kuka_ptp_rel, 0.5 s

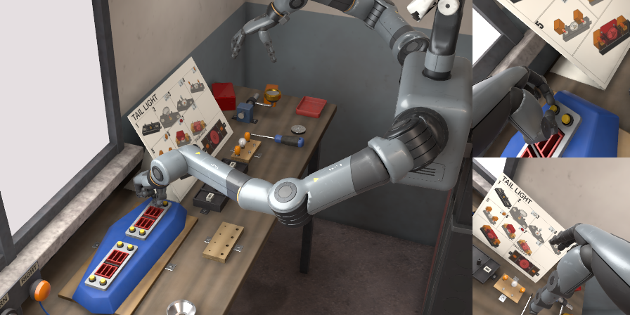R joints 59 80 -30 104 -104 83 -144, 559 -232 360, 0 0 -100, 100 0 0, 96, tips 17 -13 122, 29 106 123, 6 107 125, -18 107 121. L joints 52 36 -48 65 65 -46 -4, 742 156 64, 4 -5 -100, -84 55 -6, 0, tips 15 -33 107, 25 -55 108, 6 -45 64, -14 -43 56. Torso joints 704. Base. Camera 128 1464 1181, 23 -80 -56, -96 -28 1

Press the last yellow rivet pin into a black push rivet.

R: PTP_REL {A1 -0.32, A2 0.45, A3 0.27, A4 0.40, A5 0.26, A6 -0.17, A7 0.09}
L: PTP_REL {A1 0.68, A2 1.47, A3 -1.15, A4 1.92, A5 0.47, A6 -0.25, A7 1.67}
L: GRIP(6.2)
L: SET_thumb({thumb_x -3.0, thumb_y 16.8, thumb_z 4.9})
L: SET_index({index_x 1.1, index_y -14.9, index_z 5.9})
SET_base({forward 0.1, left 0.0, turn_left -0.05})
